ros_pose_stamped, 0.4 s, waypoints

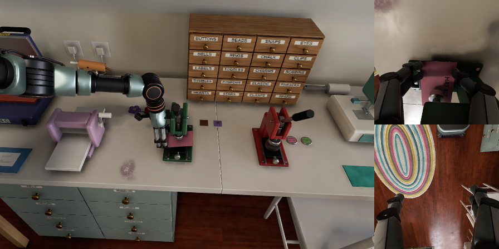R 657 -237 322, 0 0 -100, 0 100 0, 126, tips 0 -75 146, 12 74 147, -12 74 147. L 417 598 52, 14 -2 -99, 1 100 -2, 53, tips 0 36 145, 12 -34 147, -12 -34 146. Camera 505 -22 749, -1 71 -71, 100 4 3
right_pose: {position: {x: 0.6567, y: -0.2367, z: 0.3225}, orientation: {x: 0.000, y: -1.000, z: 0.001, w: 0.001}}
right_gripper: {position: 0.1261}
right_thumb: {thumb_x: 0.0000, thumb_y: -0.0749, thumb_z: 0.1456}
right_index: {index_x: 0.0115, index_y: 0.0736, index_z: 0.1467}
right_middle: {middle_x: -0.0115, middle_y: 0.0736, middle_z: 0.1467}
left_pose: {position: {x: 0.4165, y: 0.5978, z: 0.0516}, orientation: {x: 0.005, y: 0.997, z: -0.008, w: 0.070}}
left_gripper: {position: 0.0533}
left_thumb: {thumb_x: 0.0000, thumb_y: 0.0363, thumb_z: 0.1452}
left_index: {index_x: 0.0115, index_y: -0.0342, index_z: 0.1465}
left_middle: {middle_x: -0.0115, middle_y: -0.0340, middle_z: 0.1461}

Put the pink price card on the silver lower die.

right_pose: {position: {x: 0.6567, y: -0.2366, z: 0.3224}, orientation: {x: 0.000, y: -1.000, z: 0.001, w: 0.001}}
left_pose: {position: {x: 0.4166, y: 0.5978, z: 0.0515}, orientation: {x: 0.005, y: 0.997, z: -0.009, w: 0.070}}
left_gripper: {position: 0.0642}
left_thumb: {thumb_x: 0.0000, thumb_y: 0.0419, thumb_z: 0.1453}
left_index: {index_x: 0.0115, index_y: -0.0404, index_z: 0.1466}
left_middle: {middle_x: -0.0115, middle_y: -0.0407, middle_z: 0.1462}
